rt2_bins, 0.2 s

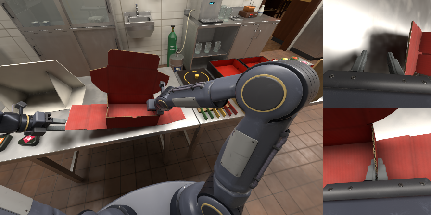R 505 -83 24, 53 21 -83, 0 -97 -24, 2. L 480 335 49, 31 -58 -75, 0 -79 61, 46. Base. Camera 50 -17 548, 65 -16 -74, -23 -97 0

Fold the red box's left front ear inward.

0 127 129 126 111 128 128 255 131 107 140 127 124 131 149 128 128 128
